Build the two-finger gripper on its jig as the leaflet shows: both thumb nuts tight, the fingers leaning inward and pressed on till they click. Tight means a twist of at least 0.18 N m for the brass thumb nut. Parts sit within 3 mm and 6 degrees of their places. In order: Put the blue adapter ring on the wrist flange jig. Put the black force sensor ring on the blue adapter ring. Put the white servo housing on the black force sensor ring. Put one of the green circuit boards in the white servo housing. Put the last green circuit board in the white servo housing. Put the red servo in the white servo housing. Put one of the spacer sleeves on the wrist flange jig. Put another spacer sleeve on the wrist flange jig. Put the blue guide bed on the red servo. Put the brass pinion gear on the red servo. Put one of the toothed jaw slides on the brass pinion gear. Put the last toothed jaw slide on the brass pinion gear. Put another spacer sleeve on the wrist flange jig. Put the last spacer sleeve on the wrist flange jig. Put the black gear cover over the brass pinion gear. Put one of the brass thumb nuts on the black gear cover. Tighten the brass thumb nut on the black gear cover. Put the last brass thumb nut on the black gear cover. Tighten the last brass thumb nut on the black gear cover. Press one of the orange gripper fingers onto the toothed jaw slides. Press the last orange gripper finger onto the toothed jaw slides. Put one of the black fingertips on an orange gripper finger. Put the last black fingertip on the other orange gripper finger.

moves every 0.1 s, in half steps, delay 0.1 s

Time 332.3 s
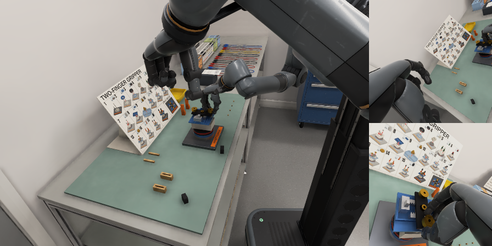C533 R516623459494600504436493576021t515526624i525565624m506562625r486543557e608604485 L493547350500600500565500424032t517487609i527421610m506456575r487460567e576546298

R501500498t501499500i500502500r500498506
R500498500500488500500i500501500m500504500r500498507
R500496500500464500500t501501500r500499505
R499496502500438500500r500500504
R501498503500412500500e529470610
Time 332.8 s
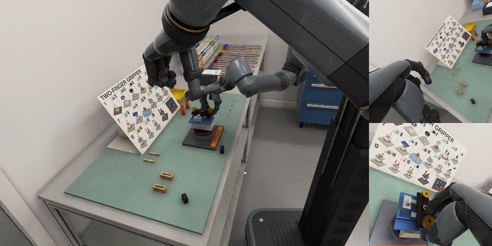C533 R516623459494600503427493568028t516524624i525569625m506569625r487540564e609603489 L493547349500600500565501424032t517487609i527421610m506456575r487460567e576546298

R501500503500396500500
R501500503500392500500
R499498502498392499500e492418632
R500498500498392499500
R498498499497394501500
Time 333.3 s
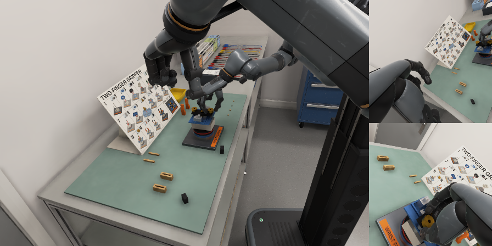C533 R516623459494600498402494481027t516525624i525569625m506569625r487541566e612589521 L493547350499600500565501424032t517487609i527421610m506456575r487460567e576546298

R497498501497402501500
R498498504498408499500
R497498505499412497500e413416538
R496498505499412497500
R496498500498404499500
